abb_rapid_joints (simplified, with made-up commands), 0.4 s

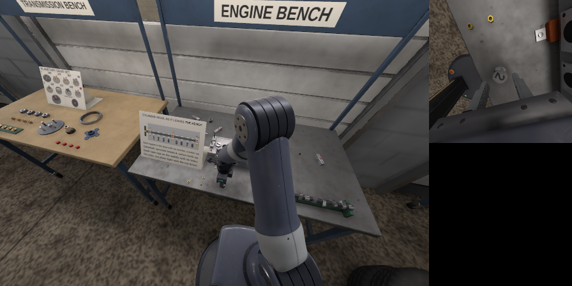R joints -34 45 104 0 31 -55, 379 218 60, 0 0 -100, 100 -1 0, 51. Torso joints 574. Base. Head 14 48. Camera 17 174 777, 64 16 -75, 25 -97 0
MoveAbsJ [-34.2,45.3,103.5,0.2,31.2,-55.5], v10, fine, tool0;
g_MoveTo 50.5;
Set_torso [573.9];
Set_base [0.0,0.0,0.0];
Set_head [14.2,48.5];

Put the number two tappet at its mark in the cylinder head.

MoveAbsJ [-34.2,47.7,103.3,0.2,29.1,-55.5], v40, fine, tool0;
Set_base [0.1,0.2,0.0];
